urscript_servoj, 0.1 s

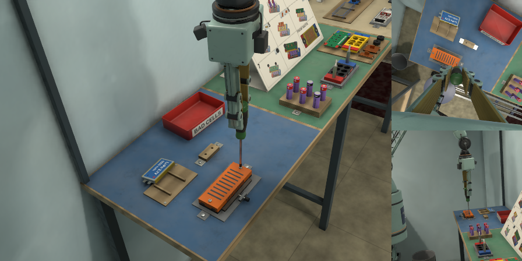R joints 2 31 128 0 21 -18, 609 -21 197, -1 0 -100, 27 -96 0, 32. Torso joints 220. Base. Camera 186 601 771, 52 -58 -63, -78 -61 -8
servoj([0.0374, 0.5457, 2.2397, 0.0004, 0.3621, -0.3152])
rq_move(209)
set_torso([0.220])
set_base([0.000, 0.000, 0.0000])

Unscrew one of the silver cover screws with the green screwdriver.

servoj([0.0373, 0.5488, 2.2451, 0.0010, 0.3488, -0.6686])
rq_move(255)
set_base([0.000, 0.000, 0.0001])
